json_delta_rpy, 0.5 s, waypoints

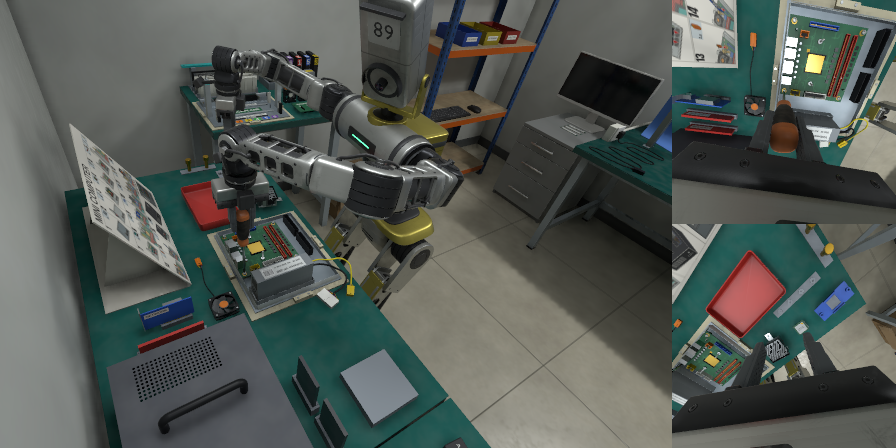R 341 -330 219, 0 0 -100, -50 -87 0, 52. L 451 44 193, 0 0 -100, -100 8 0, 28. Base. Camera 677 675 777, -47 -60 -64, -84 52 13

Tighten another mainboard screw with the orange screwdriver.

{"right": {"position": {"x": -0.1, "y": -0.1, "z": 0.2}}, "left": {"position": {"x": 0.1, "y": 0.2, "z": 1.4}, "rotation": {"roll": 0.1, "pitch": -0.1, "yaw": 63.7}, "grip": 0.17}, "base": {"forward": 0.0, "left": 0.1, "turn_left": 0.0}}
